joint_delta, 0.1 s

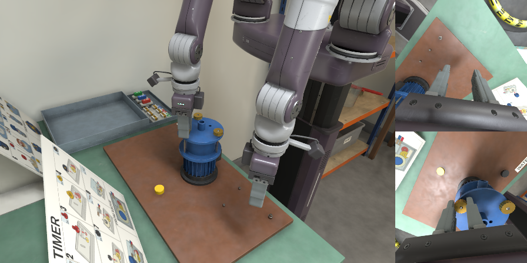R joints -27 41 33 77 0 29 -108, 442 7 200, 0 0 -100, -70 -72 0, 25. L joints 13 37 35 93 0 14 -67, 415 268 179, 1 0 -100, 81 58 1, 46. Torso joints 933. Base. Camera 784 547 639, -48 -67 -57, -83 56 3

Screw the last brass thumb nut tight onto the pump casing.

R497499500500493499793476 L500500500500500500499500 B500500500
